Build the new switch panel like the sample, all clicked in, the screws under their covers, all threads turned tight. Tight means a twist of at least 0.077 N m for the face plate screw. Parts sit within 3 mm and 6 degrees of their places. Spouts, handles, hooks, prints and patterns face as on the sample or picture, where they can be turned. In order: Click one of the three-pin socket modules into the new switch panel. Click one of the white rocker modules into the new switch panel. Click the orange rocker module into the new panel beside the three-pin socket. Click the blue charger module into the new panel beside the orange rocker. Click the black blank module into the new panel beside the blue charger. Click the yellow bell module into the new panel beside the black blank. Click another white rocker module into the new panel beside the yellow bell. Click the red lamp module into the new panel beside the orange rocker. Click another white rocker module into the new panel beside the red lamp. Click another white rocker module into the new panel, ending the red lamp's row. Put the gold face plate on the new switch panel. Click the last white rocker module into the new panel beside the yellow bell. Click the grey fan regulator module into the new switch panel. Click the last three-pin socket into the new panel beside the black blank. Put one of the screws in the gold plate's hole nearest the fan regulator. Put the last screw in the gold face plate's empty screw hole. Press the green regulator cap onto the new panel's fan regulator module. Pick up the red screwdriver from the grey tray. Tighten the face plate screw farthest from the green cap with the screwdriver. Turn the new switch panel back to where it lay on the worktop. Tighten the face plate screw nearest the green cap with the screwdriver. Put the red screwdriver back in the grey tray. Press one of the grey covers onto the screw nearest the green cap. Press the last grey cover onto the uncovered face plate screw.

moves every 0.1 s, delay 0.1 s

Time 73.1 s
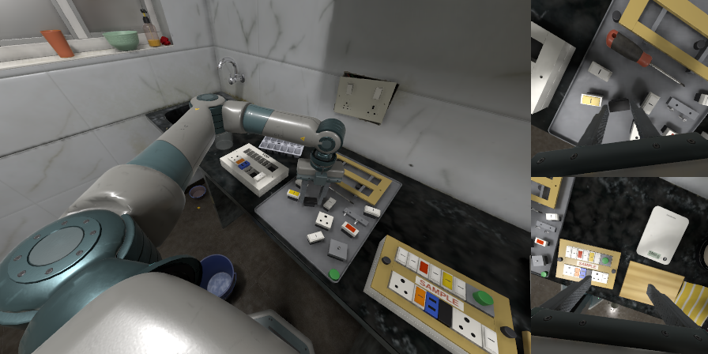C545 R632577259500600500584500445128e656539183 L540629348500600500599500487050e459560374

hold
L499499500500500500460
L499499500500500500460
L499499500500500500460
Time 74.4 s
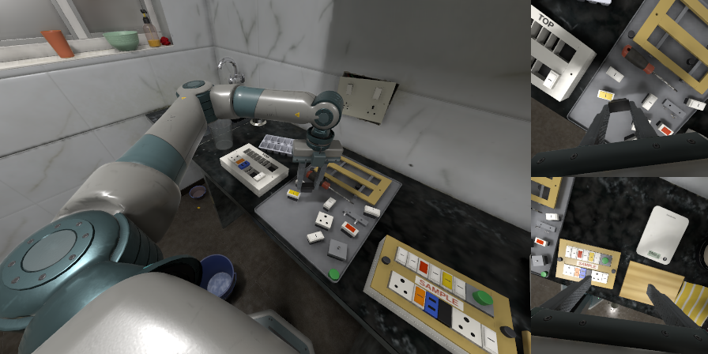C545 R632577259500600500584500445128e656539184 L535613352500600500600500497045e451551375

L440497539500476500500e436498491
Re500500502 L440499538500476501500e439501490
L440500538500476501500e440501486
L441498539500476500500
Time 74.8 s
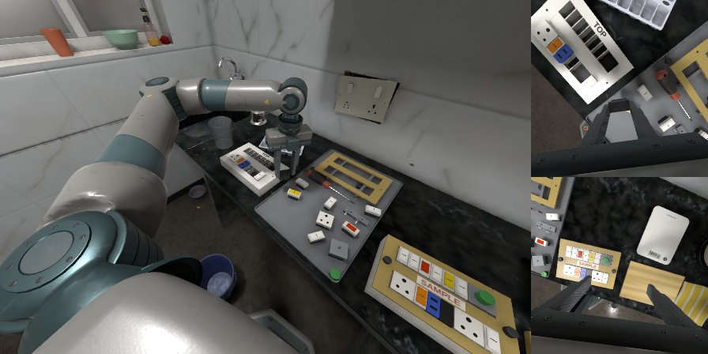C545 R632575259500600500584500445128e656539184 L514610365500600500596500527045e429548372

L440501539501476500500
L441500539501475500500
L446504535500477501500
L455510528500479501500
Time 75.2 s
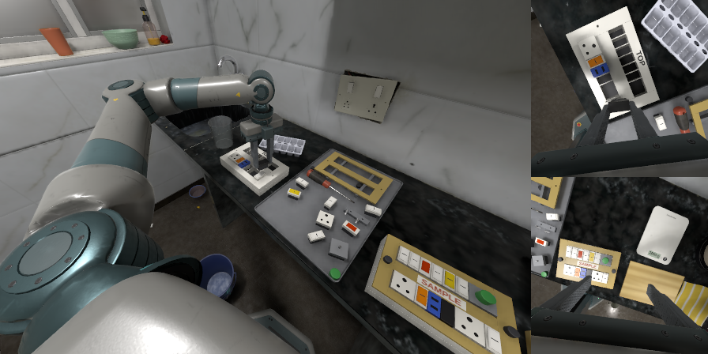C545 R632575259500600500584500445128e656539184 L495609379501600500585500553045e410549366

L468512519500485501500
L482509510501491500500
hold
hold
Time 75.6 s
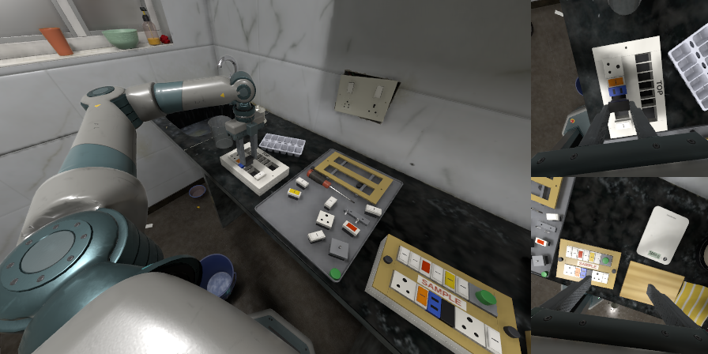C545 R632575259500600500584500445128e657539184 L483613387500600499573500568045e401551362

hold
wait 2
L501499499
hold
L501499498
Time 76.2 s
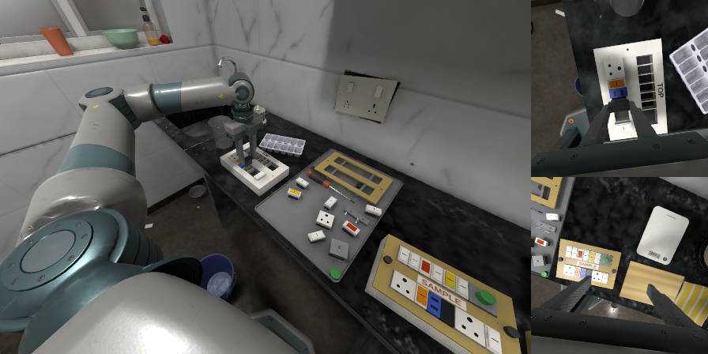C545 R632575259500600500584500445128e657539184 L482613387500600500572500569045e401551362

hold
hold
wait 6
Re500494500 L499504500e502497502
L499510500
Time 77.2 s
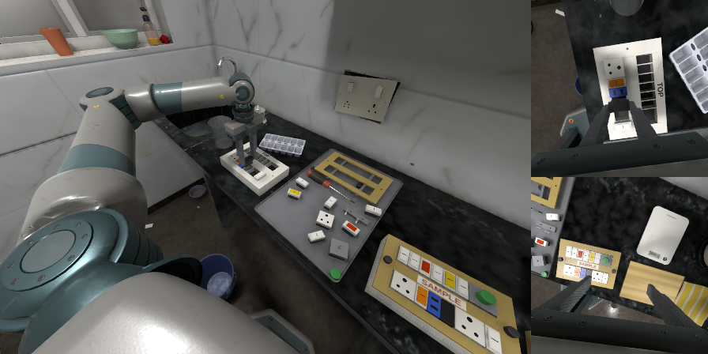C545 R632575259500600500584500445128e657539184 L482613387500600500572500569045e401551362

L499514500
L500516499
L500517499
L500519499
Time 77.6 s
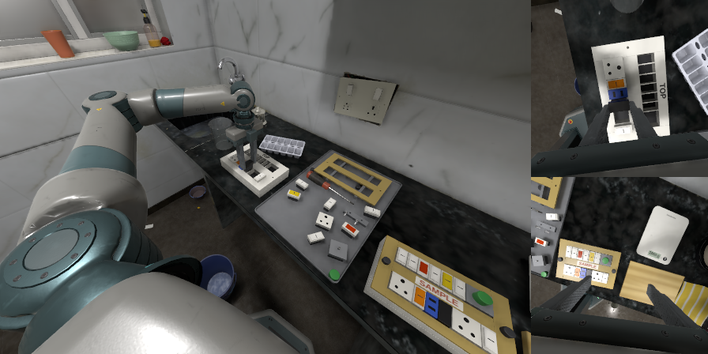C545 R632577259500600500584500445128e657539183 L482619387500600500572500569045e401554362

L500521499
L499523499
L499518499
hold
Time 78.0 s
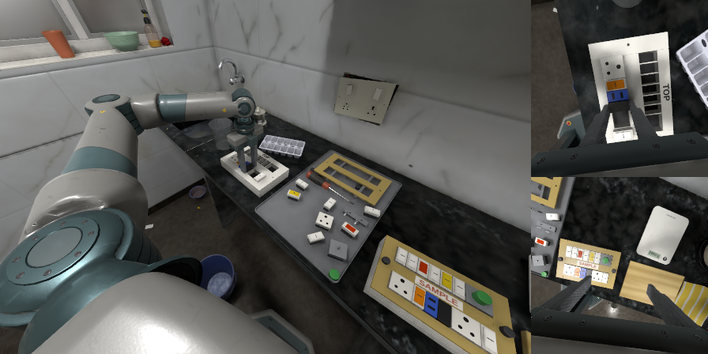C545 R632577259500600500584500445128e657539184 L483624388500600501572499569045e401556363

hold
hold
hold
L499507499
L499501499
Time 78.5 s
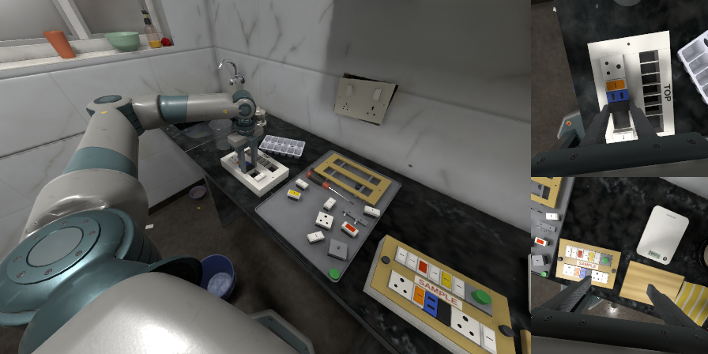C545 R633577260500600500584500445128e657539185 L483625388500600500572500569045e401556363

L499499499
L499499499500500500500
hold
L499499499500500500512
